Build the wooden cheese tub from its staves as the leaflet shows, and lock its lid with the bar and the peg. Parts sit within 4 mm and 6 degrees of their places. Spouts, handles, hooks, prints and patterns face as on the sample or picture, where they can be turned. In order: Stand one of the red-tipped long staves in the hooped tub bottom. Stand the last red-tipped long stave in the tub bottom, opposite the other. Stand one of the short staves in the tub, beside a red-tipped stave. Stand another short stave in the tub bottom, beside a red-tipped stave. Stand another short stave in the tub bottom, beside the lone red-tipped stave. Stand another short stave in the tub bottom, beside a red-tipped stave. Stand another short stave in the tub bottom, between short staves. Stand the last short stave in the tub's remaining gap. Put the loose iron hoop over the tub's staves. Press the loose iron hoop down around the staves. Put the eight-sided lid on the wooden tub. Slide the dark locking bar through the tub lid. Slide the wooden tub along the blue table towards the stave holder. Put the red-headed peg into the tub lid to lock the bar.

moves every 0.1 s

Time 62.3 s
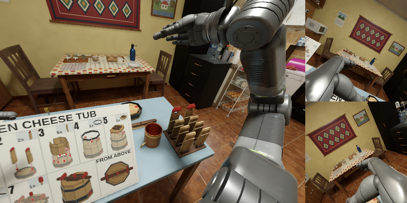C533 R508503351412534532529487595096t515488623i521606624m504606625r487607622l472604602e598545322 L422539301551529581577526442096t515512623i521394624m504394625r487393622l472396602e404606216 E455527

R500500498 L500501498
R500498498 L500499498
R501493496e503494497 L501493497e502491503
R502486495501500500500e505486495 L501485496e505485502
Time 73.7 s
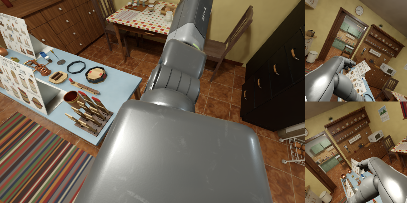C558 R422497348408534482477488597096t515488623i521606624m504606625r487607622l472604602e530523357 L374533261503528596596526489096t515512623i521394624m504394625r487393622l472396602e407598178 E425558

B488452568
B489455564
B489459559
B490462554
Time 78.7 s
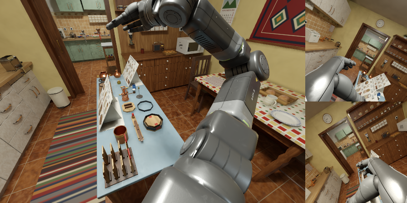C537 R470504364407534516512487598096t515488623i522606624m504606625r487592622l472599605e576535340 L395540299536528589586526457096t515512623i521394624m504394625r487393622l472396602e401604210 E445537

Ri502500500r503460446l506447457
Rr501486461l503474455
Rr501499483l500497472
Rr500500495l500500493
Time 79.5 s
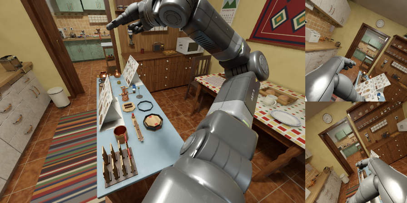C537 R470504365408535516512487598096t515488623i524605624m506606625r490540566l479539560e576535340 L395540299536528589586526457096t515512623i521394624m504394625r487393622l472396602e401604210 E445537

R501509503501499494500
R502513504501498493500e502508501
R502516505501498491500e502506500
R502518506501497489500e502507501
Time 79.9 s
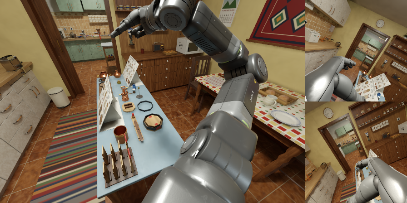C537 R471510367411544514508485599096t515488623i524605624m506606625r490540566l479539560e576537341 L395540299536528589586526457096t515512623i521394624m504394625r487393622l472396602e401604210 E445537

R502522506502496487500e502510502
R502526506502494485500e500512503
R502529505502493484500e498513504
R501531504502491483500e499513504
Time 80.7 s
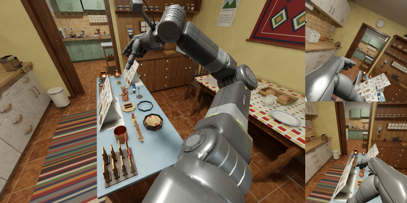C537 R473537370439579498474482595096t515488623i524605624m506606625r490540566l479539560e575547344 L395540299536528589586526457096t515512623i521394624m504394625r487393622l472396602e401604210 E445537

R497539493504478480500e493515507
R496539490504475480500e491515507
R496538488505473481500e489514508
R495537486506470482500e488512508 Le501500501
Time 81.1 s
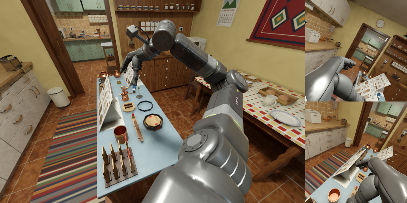C537 R473554366466593487439489579096t515488623i524605624m506606625r490540566l479539560e571554346 L395540299536528589586526457096t515512623i521394624m504394625r487393622l472396602e401604210 E445537

R494536483506467483500e486512510
R493532481507465484500e484509509 Le500500501
R493532480507462485500e483508510
R493528480508461487500e483505510
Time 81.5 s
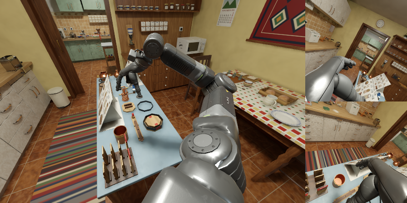C537 R472569359496599487408501539096t515488623i524605624m506606625r490540566l479539560e565558350 L395540299536528589586526457096t515512623i521394624m504394625r487393622l472396602e402604210 E445537

R493527479507459489500e482504509
R494524479507459491500e480501509
R494522480507457492500e479499509 L500499498
R495519481507457493500e480497508
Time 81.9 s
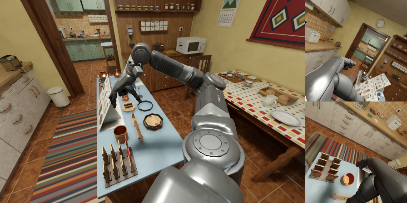C537 R470579352513599499401513490096t515488623i524605624m506606625r490540566l479539560e557558354 L395540299536528589586526457096t515512623i521394624m504394625r487393622l472396602e401604210 E445537

R495516482506457495500e479494508
R496515483505458496500e482494506
R496513485504459497500e481492506
R497510487504460497500e481489505 Le501498498
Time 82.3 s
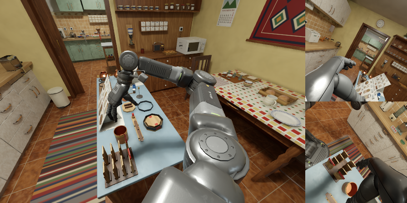C537 R468587346515597518431523431096t515488623i524605624m506606625r490540566l479539560e548557356 L395540299536528589586526457096t515512623i521394624m504394625r487393622l472396602e402604210 E445537

R497509488503461498500e482488504 Le499500499
R498508489501463499500e483487503 Le498500500
R499506490500465499500e484487502
R500505492500467499500e486484501
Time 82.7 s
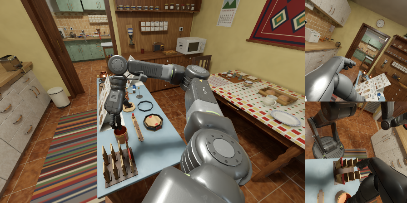C537 R467591342505596526476526406096t515488623i524605624m506606625r490540566l479539560e541551358 L395540299536528589586526457096t515512623i521394624m504394625r487393622l472396602e402604209 E445537

R500503493499469500500e487483500
R501502494498472500500e488486500
R502501495498474499500e489487500
R502501496498476499500e490485499
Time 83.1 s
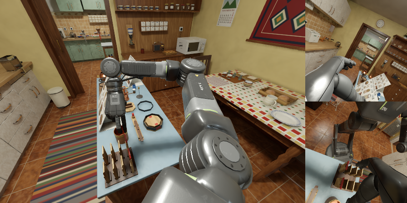C537 R467592340495597524516524404096t515488623i524605624m506606625r490540566l479539560e536545358 L395540299536528589586526457096t515512623i521394624m504394625r487393622l472396602e401604210 E445537

R502501497497479500500e492485498
R502499497497482500500e493487498
R502498498497484500500e494488498
R503499498498486500500
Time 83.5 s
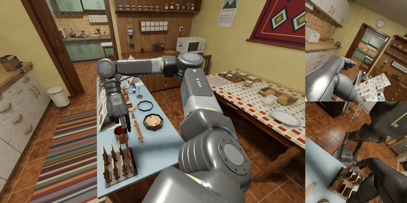C537 R467592339490598518539521411096t515488623i524605624m506606625r490540566l479539560e534539357 L395540299536528589586526457096t515512623i521394624m504394625r487393622l472396602e401604210 E445537

R503499498498489500500e496491498
R502499498498491499500
R501498499498493499500
R501499498499496500500e498496499
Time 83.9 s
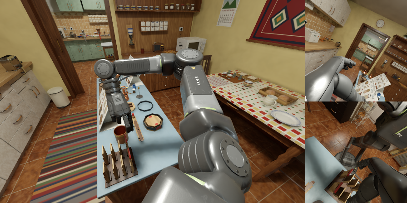C537 R468592339488598513554517418096t515488623i524605624m506606625r490540566l479539560e532536357 L395540299536528589586526457096t515512623i521394624m504394625r487393622l472396602e401604210 E445537

R501499499500498500500
hold
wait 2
R500498498
Ri500498501
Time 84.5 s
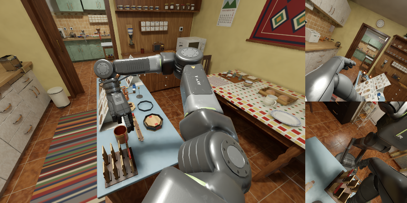C537 R468592339488599512556517419096t515488623i524605624m506606625r490540566l479539560e532535356 L395540299536528589586526457096t515512623i521394624m504394625r487393622l472396602e401604210 E445537

R501500495500498500500t500506501i500491501m500494500
R502504491500494499500t500511501i500486501m500488500
R502507488499489498500t500512501i500488500m500488500
R502509488499485497500t500513500i500490499m500488500
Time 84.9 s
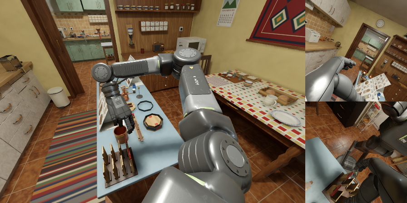C537 R469594336489599510564515425079t515499624i524591625m506595625r490540566l479539560e530536356 L395540299536528589586526457096t515512623i521394624m504394625r487393622l472396602e401604210 E445537

R501510489500482496500t500513500i500489500m500488500
R502511490500481496500t500513500i500488500m500488500
R502510490500481496500t500513500i500487500m500488500e483498499
R502510490500481496500t500511500i500488500m500488500e483498499
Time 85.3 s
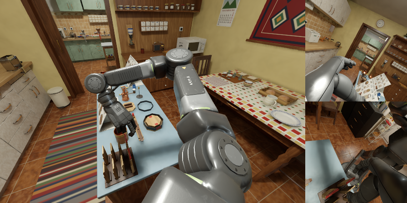C537 R470599332492599508583511445049t515515624i524576625m506580625r490540566l479539560e524536356 L395540299536528589586526457096t515512623i521394624m504394625r487393622l472396602e402604210 E445537

R501510490500481496500t500510500i500488500m501488500e483499499
R501511489501481496500t500509500i500490500m501488500e483501499
R502512490501481496500t500509500i500495500m500493500e482501498
R502511490501482496500t500505500i500497500m500495500
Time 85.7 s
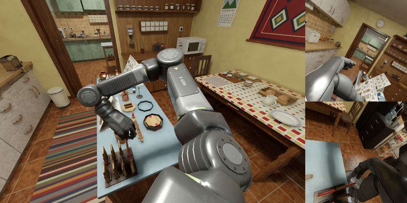C537 R470604329495600507594507467028t515524624i524566625m507568625r490540566l479539560e516536356 L395540299536528589586526457096t515512623i521394624m504394625r487393622l472396602e402604210 E445537

R502511490502482497500t500503500m500497500
R502511490502481497500m500499500
R501511490502481497500t500505499i499496499m500497499r500500499l500500498
R501511490502481497500t500502500i500499500m500499500r500501500l500500499
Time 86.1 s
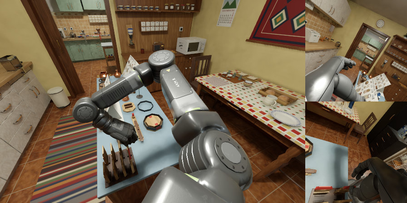C537 R471610325498600509600502496020t515529624i523563625m506564625r490540566l479539559e509538355 L395540299536528589586526457096t515512623i521394624m504394625r487393622l472396602e402604210 E445537

R502511490503481497500t500504499i500498499m500498499r500500499e481501495
R502511490503481497500t501507498i500497499m500496499r500500498l500501498e480500494
R502511490503482497500t500499500i500501500m500500501r500500501l500500501e482501495
R502511491503482497500t500498501m500501501r500500501e481503494
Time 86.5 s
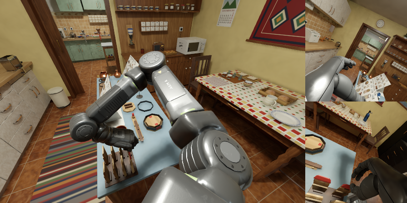C537 R472615322500599512597497523015t516532623i523562625m506563625r490540565l479539559e501538352 L395540299536528589586526457096t515512623i521394624m504394625r487393622l472396602e402604210 E445537

R502512492503485498500
R502513492502488499500
R502510494501493499500
R501504497
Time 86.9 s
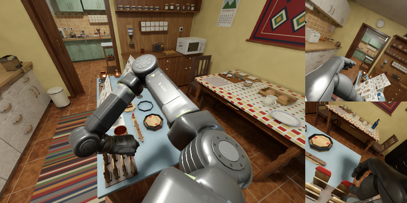C537 R472620320500599515593495537019t515530624i524564625m506564626r490540566l479539560e495541351 L395540299536528589586526457096t515512623i521394624m504394625r487393622l472396602e402604210 E445537

hold
hold
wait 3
R501498499
hold
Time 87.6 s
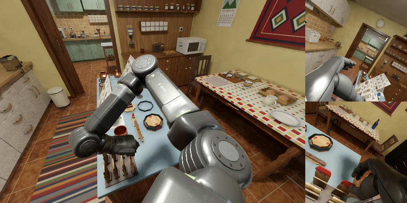C537 R472619320500599515593495537019t515530624i524564625m506564626r490540566l479539560e495541351 L395540299536528589586526457096t515512623i521394624m504394625r487393622l472396602e402604210 E445537

hold
R501500499
R500505499
R500511499500499500500t500503500i500499501m500497500
R500515500t500505500i500496501m500494500
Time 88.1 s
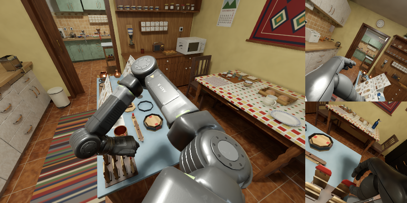C537 R472621320500599515593495537019t515530624i524564625m506564626r490540566l479539560e494542351 L395540299536528589586526457096t515512623i521394624m504394625r487393622l472396602e402604210 E445537

R500516500t500505500
R500515500t500505500i500493500m500494500
R501512500500499500500t500505500i500493500m500494500
R501507499t500505500i500493500m500494500
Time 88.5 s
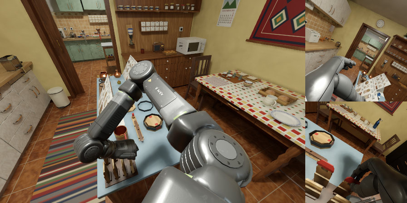C537 R472628320500599515592494539006t515536625i524557626m507556626r490540566l479539560e493546350 L395540299536528589586526457096t515512623i521394624m504394625r487393622l472396602e402604210 E445537

Rt500501499i500495499m500498499
Rt500506498i499496498m499497498r500500499l500500499
Rt501512496i499495497m499496497r500500497l501500497
Rt501516495i498495497m499495497
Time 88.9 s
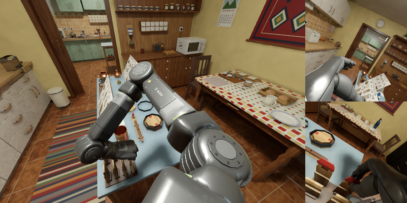C537 R472629320500599515592495539004t515536625i524555626m506555625r490540565l479539559e492547350 L395540299536528589586526457096t515512623i521394624m504394625r487393622l472396602e402604210 E445537

R500494500t502514495r500500497l501501497
R501483500t502514495i498493498m500493497r500500497l501501497
R503475503500503501500r500500497e511483502
R506471508500507500500t501513496r500500497l500500498
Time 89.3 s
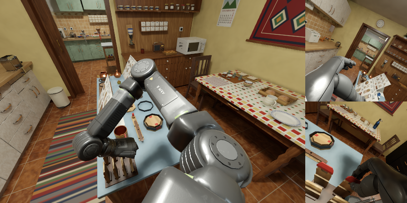C537 R472625320500599515592495538004t515537624i523556626m506555625r490540562l479540555e495543351 L395540299536528589586526457096t515512623i521394624m504394625r487393622l472396602e402604210 E445537

R508477512500512500500i499492497r500500497l500500498
R509486514500516500500
R508494513500519500500r500501497l500501498
R507497511500520500500
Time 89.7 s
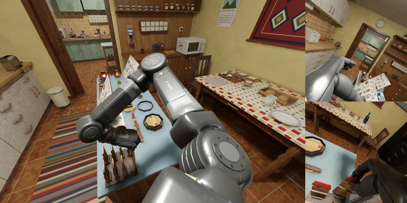C537 R475617325502599514598495521003t515537624i524555626m507555626r490540559l479540553e504540354 L395540299536528589586526457096t515512623i521394624m504394625r487393622l472396602e402604210 E445537

R506498509501520500500
R505498508501520500500e514500504
R505498508500520500500r499501499l500501499e513500503
R506498508500519500500e514501503
